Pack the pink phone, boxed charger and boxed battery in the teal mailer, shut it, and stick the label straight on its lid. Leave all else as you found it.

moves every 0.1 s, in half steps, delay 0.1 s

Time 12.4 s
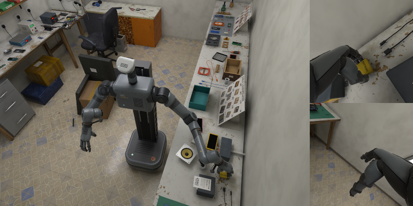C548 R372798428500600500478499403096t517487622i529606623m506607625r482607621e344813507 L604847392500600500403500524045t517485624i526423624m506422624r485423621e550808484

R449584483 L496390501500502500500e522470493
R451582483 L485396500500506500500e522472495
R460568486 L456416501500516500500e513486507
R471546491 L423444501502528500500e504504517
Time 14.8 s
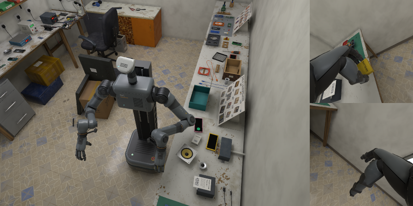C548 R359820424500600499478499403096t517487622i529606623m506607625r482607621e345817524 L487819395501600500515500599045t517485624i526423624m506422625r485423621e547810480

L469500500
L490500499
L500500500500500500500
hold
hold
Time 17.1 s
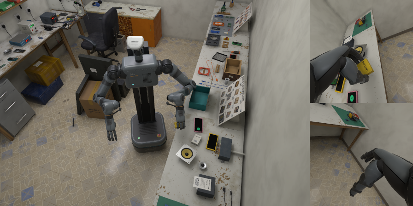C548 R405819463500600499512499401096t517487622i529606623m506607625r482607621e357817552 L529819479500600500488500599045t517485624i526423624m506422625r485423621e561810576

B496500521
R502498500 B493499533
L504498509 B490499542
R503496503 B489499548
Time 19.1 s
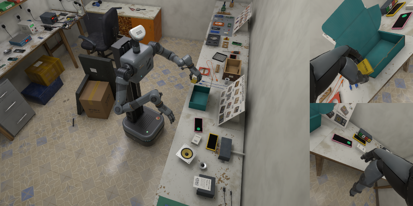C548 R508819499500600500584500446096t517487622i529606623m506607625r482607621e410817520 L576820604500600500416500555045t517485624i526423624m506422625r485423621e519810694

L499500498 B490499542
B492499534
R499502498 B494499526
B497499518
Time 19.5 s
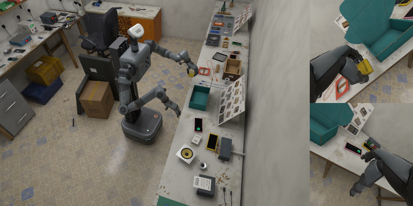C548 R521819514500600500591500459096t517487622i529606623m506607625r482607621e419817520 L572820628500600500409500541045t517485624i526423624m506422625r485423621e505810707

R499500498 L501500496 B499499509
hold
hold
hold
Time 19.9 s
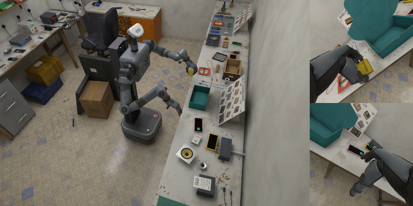C548 R523820517500600500592500462096t517487622i529606623m506607625r482607621e421817520 L571820632500600500408500538045t517485624i526423624m506422625r485423621e502810709

hold
R524500494500496500500t500502501i500498501m500498500r500498500 B500500500
R551502486500494500500t500504501i500496501m500495500r500495500
R580506479500490500500m500495500
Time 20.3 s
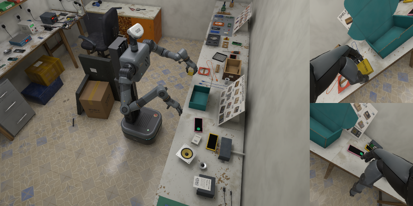C548 R525819517500600500593500463096t517488622i529606624m506607625r482606621e423816519 L571820633500600500408500538045t517485624i526423624m506422625r485423621e502810709

R600508474500488500500t500503501i500497501m500496500r500497500
R606506471500486498500
R606504471500486498500i500499500r500499500
R606504471500486498500
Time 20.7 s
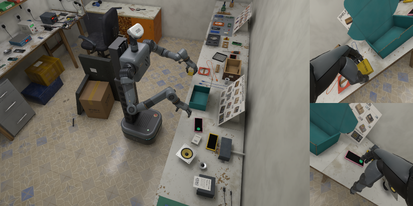C548 R544821512499600500596500471093t517492623i529602625m506601625r482602621e439812516 L571820633500600500408500538045t517485624i526423624m506422625r485423621e502810709

R606508471500486498500
R604516473500486498500
R595528475499488498500
R566552484499492498500
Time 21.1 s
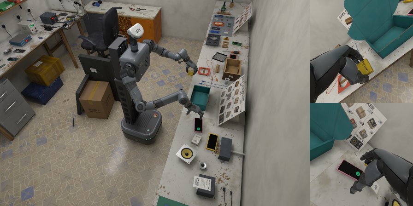C548 R567823506499600500598501481092t517492623i529601625m506601625r483601621e458804516 L571820633500600500408500538045t517485624i526423624m506422625r485423621e502810709

R533574492
R509574498
R500562500
R500536500
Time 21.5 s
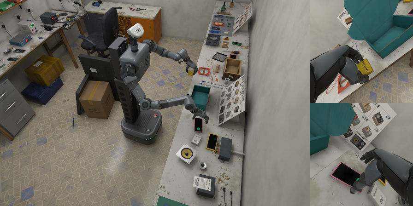C548 R576835503499600500599501485092t517492623i529601625m506601625r483601621e465803520 L571820633500600500408500538045t517485624i526423624m506422625r485423621e502810709

R500512500
hold
hold
hold
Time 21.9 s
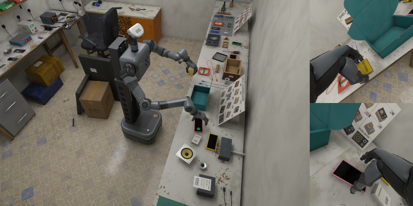C548 R576840503500600500599500485092t517492623i529601625m506601625r483601621e464805520 L571820633500600500408500538045t517485624i526423624m506422625r485423621e502810709

hold
R500520500
R500538502500498500500
R499548504
R499544504
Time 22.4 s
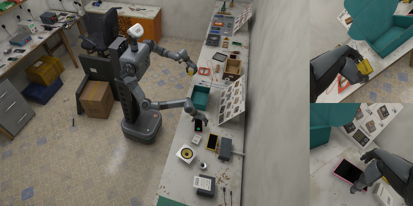C548 R576844503500600500599500485092t517492623i529601625m506601625r483601621e464806521 L571820633500600500408500538045t517485624i526423624m506422625r485423621e502810709

R500538502
R500532500
R500518500
hold
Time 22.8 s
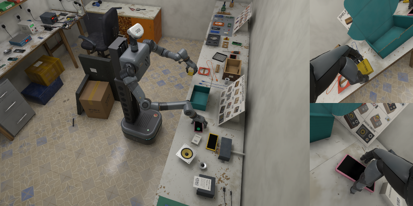C548 R576852504500600500599500486092t517492623i529601625m506601625r483601621e464807523 L571820633500600500408500538045t517485624i526423624m506422625r485423621e502810709

hold
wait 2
Rt500504500i499495500m500495500r500495500
hold
Rt500505500i500495500m500495500r500495500
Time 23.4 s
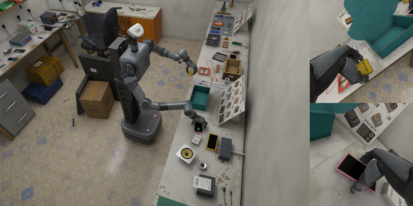C548 R576853504500600500599500486087t517495624i528598625m506599625r483598621e464807523 L571820633500600500408500538045t517485624i526423624m506422625r485423621e502810709

Rt500504500i500495500m500495500r500495500
Rt500505500i500495500m500495500r500495500
Rt500504500i500495500m500495500r500495500
Rt499504500i500495500m500495500r500495500
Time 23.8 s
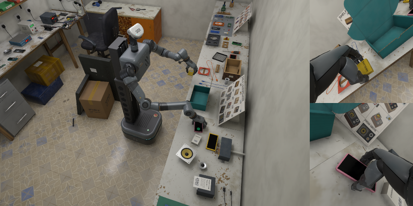C548 R576853504500600500599500486075t517500624i528592625m506592625r483592621e464807523 L571820633500600500408500538045t517485624i526423624m506422625r485423621e502810709

Rt499504500i500495500m500495500r500495500
R498500500t500504500i500495500m500495500r500495500
Rt501500500i500499500m500499500r501494500
Rt500508500i500496500m500499500r500499500
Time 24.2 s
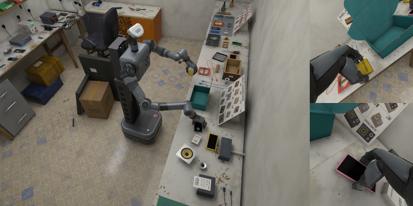C548 R576853504500600500599500486069t517502624i527588625m506588625r484587621e464807523 L571820633500600500408500538045t517485624i526423624m506422625r485423621e502810709

R500500500t500517500i500493500m500497499r500499500
Rt500523500i499490500m500495500r500498500
Rt500521500
Rt501522499i499488500m500493500
Rt501521499m500492499
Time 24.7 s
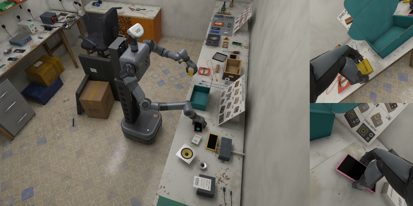C548 R576853504500600500599500486067t517504624i527587625m506588625r484588621e464808523 L571820633500600500408500538045t517485624i526423624m506422625r485423621e502810709

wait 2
R500478500
R500452500
R502420499
R500400502
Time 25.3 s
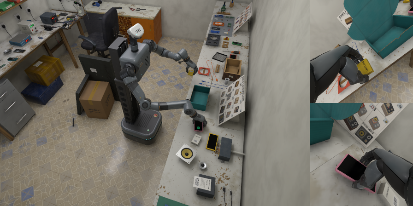C548 R576847504500600500599500486067t517504624i527587625m506588625r484588621e464807522 L571820632500600500408500538045t517485624i526423624m506422625r485423621e502810709

R496394516
R490408532502502500500
R483436560502504500500
R476466585500506500500
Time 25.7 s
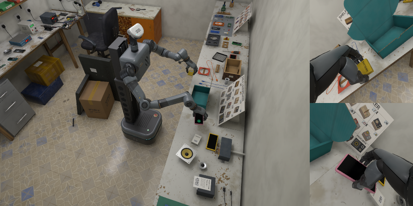C548 R575827508500600500599500484067t517504624i527587625m506588625r484588621e464804519 L571820632500600500408500538045t517485624i526423624m506422625r485423621e502810709

R477488599500506502500
R486496604500506502500
R502502606502508500500
R517502603502508500500
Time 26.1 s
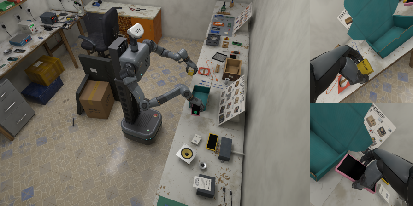C548 R571824529500600500598500480067t517504624i527587625m506588625r484588621e462809524 L571820633500600500408500538045t517485624i526423624m506422625r485423621e502810709

R530500601500506502500
R539498599500506502500e549490541
R541498597500506500500e551486544
R541500597500506500500e549484550
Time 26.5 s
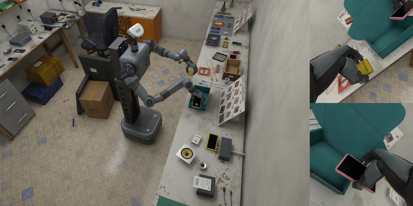C548 R577824551500600500597500474067t517504624i527587625m506588625r484588621e470809533 L571820633500600500408500538045t517485624i526423624m506422625r485423621e502810709

R541500597500508500500e551474544
R540498593500508500500e551458525 Lt502489499i500505500r500502499
R533498574e543458511
R522498551502502499500e530466505
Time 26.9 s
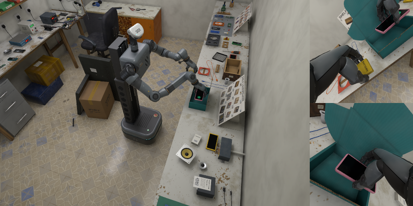C548 R586825571500600500595500469067t517504624i527587625m506588625r484588621e481803541 L571820633500600500408500538045t518485624i526422625m506422625r485423621e502810709

R510498525502502499500e514482503
hold
hold
hold
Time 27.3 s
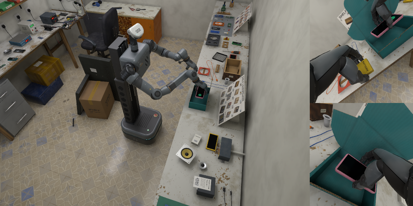C548 R588825576500600500595500468067t517504624i527587625m506588625r484588621e485799542 L571820633500600500408500538045t518484624i526422625m506422625r485423621e502810709

hold
R498518501e499498489 Lt499490499
R494540500e494500482
R494558500e490508489
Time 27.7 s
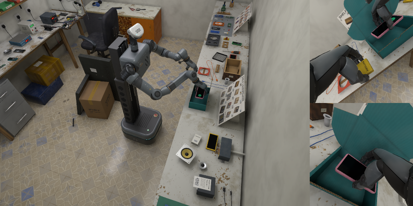C548 R588828576500600500595500468067t517504624i527587625m506588625r484588621e485799541 L571820633500600500408500538045t518485624i526422625m506422625r485423621e502810709

R496568501
R498574501
R498574501
R498558501
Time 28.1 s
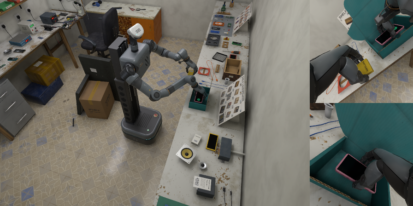C548 R587842576500600500595500468067t517504624i527587625m506588625r484588621e483802541 L571820632500600500408500538045t517485624i526422625m506422625r485423621e502810709

R498544500
R498530500
R498524500
R500512500
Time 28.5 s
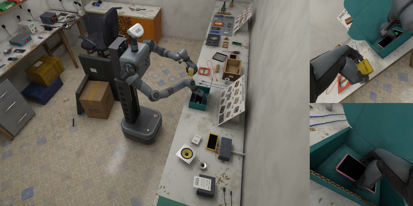C548 R587852576500600501595500468067t517504624i527587625m506588625r484588621e481805543 L571820633500600500408500538045t517485624i526422625m506422625r485423621e502810709

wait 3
R500502500t501511500i500494500m500497500r500499500
Rt500501500i500500501m500499500r500500501
Rt500499500i500501500m500501500r500501500
Rt500499500i500502500m500502500r500502500
Rt500499500i500502499m500503500r500502500
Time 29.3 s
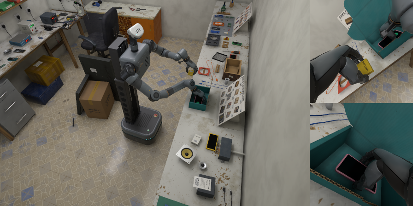C548 R587852576501600500595500468070t517502624i527589625m506588624r484589621e481805543 L571820633500600500408500538045t517485624i526422625m506422625r485423621e502810709

Rt500498500i500503500m500503500r500503500
Rt500495500i501506500m500508500r499506500
Rt500496500m500509500
Rt500499500m500508500
Rm500506500
R500488500
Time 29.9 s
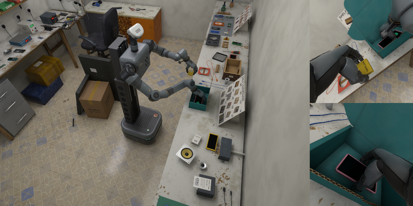C548 R587852576500600500595500468082t516497624i528595625m506596624r483595621e481805544 L571820633500600500408500538045t517485624i526422625m506422625r485423621e502810709

R500464500m500502500
R500432498m500498500
R500406498m500496500e515472481
R498394491e517468475
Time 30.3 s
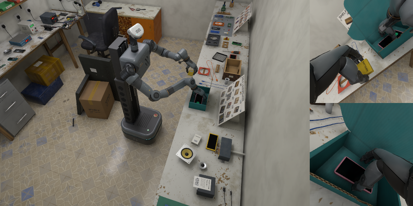C548 R587845576500600501595500468082t516498624i528595625m506599624r483595621e482804542 L571820633500600500408500538045t517485624i526422625m506422625r485423621e502810709

R491396479e511472474
R479418453500502502500e493484463
R465452425500504500500e472498449
R456480406500506500500e453510441
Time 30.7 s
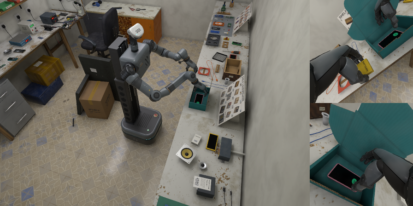C548 R585824571500600500595500468081t516498624i528595625m506596624r483595621e483798536 L571820633500600500408500538045t517485624i526422625m506422625r485423621e502810709

R454494397500508500500e447512441
R459500395500508502500
R465500394500506502500
R473500396500506500500
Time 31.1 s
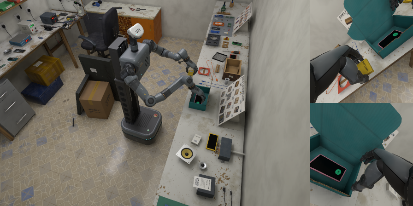C548 R576822550500600501593500463081t516498624i528595625m506596624r483595621e472801523 L571820632500600500408500538045t517485624i526422625m506422625r485423621e502810709

R478500391498508500500
R482500390500508500500
R487500389500506500500 Li500506499r499501500
R489502388500506500500e475480469
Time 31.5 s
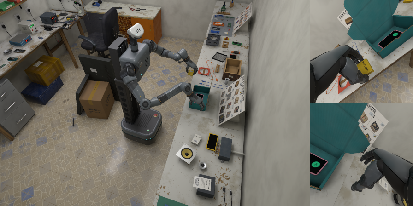C548 R571822527501600501591500458081t517498624i528595625m506596624r483595621e463800515 L571820633500600500408500538045t517485624i526422625m506422625r485423621e502810709

R491500388498508500500e479478470
R489498390498508500500
R487498389500506500500
R489500390500506500500
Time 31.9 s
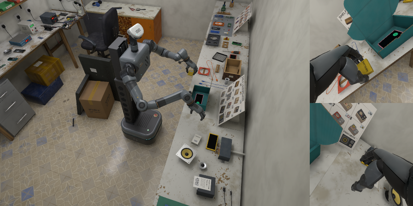C548 R569822503500600500589500454081t516498624i528595625m506596624r483595621e458796509 L571820633500600500408500538045t517485624i526423625m506422625r485423621e502811709

R489500390498508500500
R488502392498508500500
R488508392500506500500
R490528411500506500500
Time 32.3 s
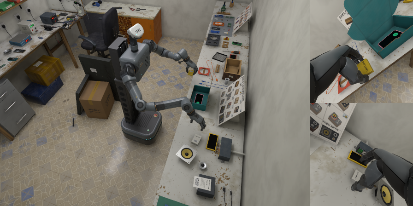C548 R567822479500600500586500449081t517498624i528595625m506596624r483595621e457792506 L571820633500600500408500538045t517485624i526423625m506422625r485423621e502810709

R494556443
R496572474498502500500
R498568491
R498546500
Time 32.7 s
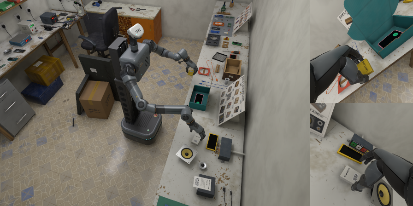C548 R566832465500600501585501447081t516498624i528595625m506596624r483595621e459792507 L571820632500600500408500538045t517485624i526423625m506422625r485423621e502810709

R500520502
hold
hold
hold
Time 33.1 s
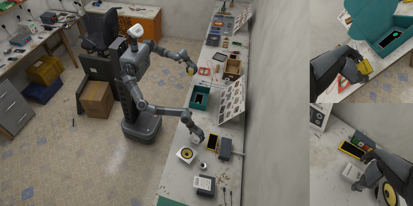C548 R566839465500600500585500447081t516498624i528595625m506596624r483595621e459794508 L571820633500600500408500538045t517485624i526423625m506422625r485423621e502810709

R506514500500498500500t500502500i500499500m500499500r500498500
R510528501t500508501i500496500m500497500
R510534502500498500500t500502500i500499500m500499500
R506534501t500509500i500495500m500497500
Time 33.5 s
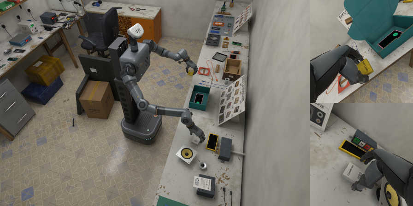C548 R567841465500600500585500448077t517501624i528594625m506595624r483594621e461794509 L571820633500600500408500538045t517485624i526423625m506422625r485423621e502810709

R502534500t500498499i500501500m500499500
R500534500i500501500
R500532500t500495500i500502500
R498528500
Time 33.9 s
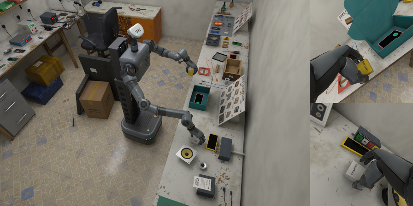C548 R568849466500600500586500448073t517503623i528593625m506593624r483594621e463796512 L571820633500600500408500538045t517485624i526423625m506422625r485423621e502810709

R498516500
hold
hold
Rt500502500i500498500m500497500r500498500
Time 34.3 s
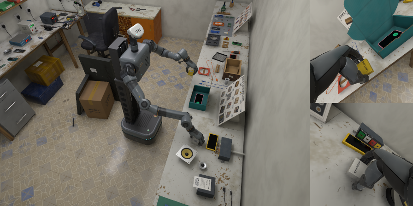C548 R568853466500600500586500448076t516501624i528593625m506593624r483594621e463797513 L571820633500600500408500538045t517485624i526423625m506422625r485423621e502810709

R500500500t500507500i499492500m500491500r501492500
Rt500511500i499489500m500488500r501489500
Rt500511500i499489500m500488500r501489500
Rt500510500i499489500m500490500r501489500
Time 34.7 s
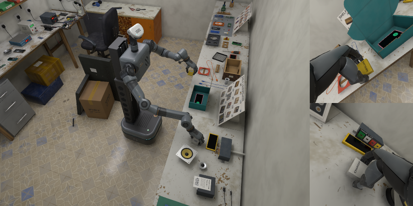C548 R568853466500600500586500448059t517509624i527584625m506583624r484585621e464797513 L571820633500600500408500538045t517485624i526423625m506422625r485423621e502810709

Rt500508500i500495500m500495500r500495500
Rt500499500i500500499m500501500r500495500
Rt501504500i500499500m500500499r500499500
Rt501509499i500496499m500498499
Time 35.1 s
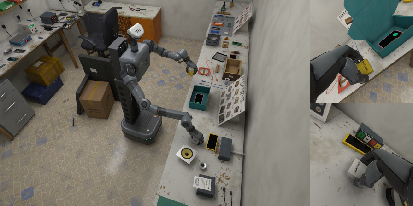C548 R568853466500600500586500448053t517510624i527580625m506580625r485578621e464797513 L571820633500600500408500538045t517485624i526423625m506422625r485423621e502810709

Rt500511499i500495500
Rt500511499i500494500m500496500
Rt500511499i500493500m500495500
hold
Rr500498499
hold
R500496500
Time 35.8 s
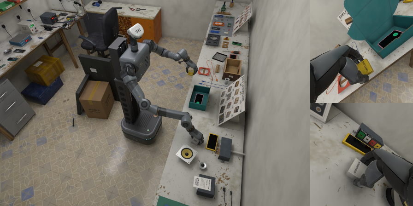C548 R568853466500600500586500448050t517512624i526578625m506578625r485578621e463797513 L571820633500600500408500538045t517485624i526423625m506422625r485423621e502810709

R500476500
R500450500e488484482 Lt501489499i501505500r499501500
R500422500e487474476
R501404502500498500500
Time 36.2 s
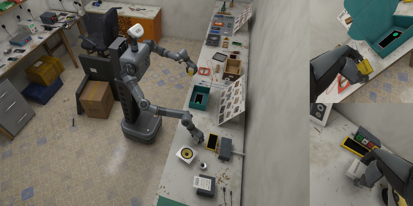C548 R568846465500600500586500448050t517512624i526578625m506578625r485578621e462795511 L571820632500600500408500538045t517485624i526422625m506422625r485423621e502810709

R503400519 Li501506499r499501500
R502410540500496500500
R503440571500494500500
R503470594500494500500
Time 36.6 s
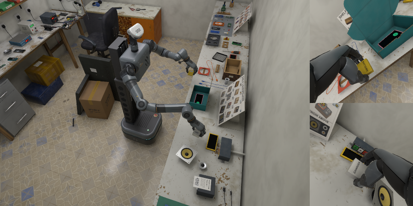C548 R568826471500600500587499450050t517512624i526578625m506578625r485578621e460791507 L571820633500600500408500538045t517485624i526422625m506422625r485422621e502810709

R504494604502494500500
R506498607502494500500
R506502607501494502500
R506500607500492502500e505516512
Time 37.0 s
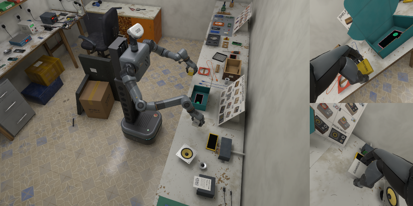C548 R569824494501600500589500454050t517512624i526578625m506578625r485578621e457795508 L571820633500600500408500538045t517485624i526422625m506422625r485422621e502810709

R505500609500492500500e507514512
R504498606502494500500
R506500607502494500500
R508500607500492500500
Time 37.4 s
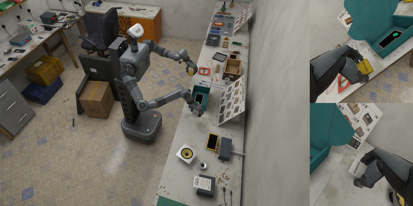C548 R570824517500600500591500458050t517512624i526578625m506578625r485578621e459799511 L571820632500600500408500538045t517485624i526422625m506422625r485422621e502810709

R512500606500492500500
R517500603502494500500
R527500604502492500500
R535500600500492500500
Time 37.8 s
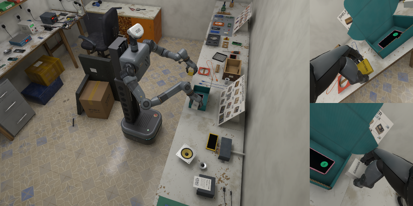C548 R572824539500600500593500463050t517512624i526578625m506578625r485578621e465802518 L571820633500600500408500538045t517485624i526422625m506422625r485422621e502810709

R541500597500494500500
R543500591502494500500e554486547
R537498575e544484538
R526498552500496500500t500511499m500496499r500499500
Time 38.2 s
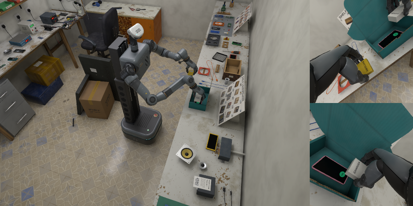C548 R581825559500600501595500467050t517512624i526578625m506578625r485578621e476801528 L571820633500600500408500538045t517485624i526422625m506422625r485422621e502810709

R512500526
hold
hold
hold
